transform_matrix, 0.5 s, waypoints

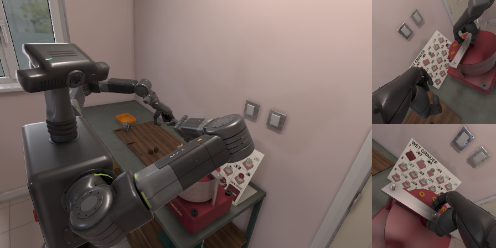R 493 11 269, 0 0 -100, 100 1 0, 26, tips 15 26 124, 23 67 125, 7 67 125, -10 40 61, -21 40 55. L 462 261 334, 0 0 -100, -88 48 0, 16, tips 17 -25 107, 17 -69 108, 6 -44 74, -10 -40 66, -22 -39 59. Base. Camera -61 -550 812, 58 70 -43, 79 -60 8
right matrix: -0.005 1.000 0.000 0.493 1.000 0.005 0.000 0.011 0.000 0.000 -1.000 0.269; gripper: 0.026; thumb: 0.015 0.026 0.124; index: 0.023 0.067 0.125; middle: 0.007 0.067 0.125; ring: -0.010 0.040 0.061; little: -0.021 0.040 0.055
left matrix: -0.483 -0.875 -0.003 0.462 -0.875 0.483 -0.001 0.261 0.002 0.003 -1.000 0.334; gripper: 0.016; thumb: 0.017 -0.025 0.107; index: 0.017 -0.069 0.108; middle: 0.006 -0.044 0.074; ring: -0.010 -0.040 0.066; little: -0.022 -0.039 0.059
base: 0.000 0.000 0.000

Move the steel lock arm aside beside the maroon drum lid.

right matrix: -0.006 1.000 -0.001 0.492 1.000 0.006 0.001 0.011 0.001 -0.001 -1.000 0.294; gripper: 0.011; thumb: 0.018 0.053 0.115; index: 0.022 0.053 0.121; middle: 0.006 0.054 0.120; ring: -0.010 0.041 0.057; little: -0.021 0.040 0.053
left matrix: -0.483 -0.875 -0.003 0.462 -0.875 0.483 -0.001 0.261 0.003 0.002 -1.000 0.334; little: -0.021 -0.039 0.059
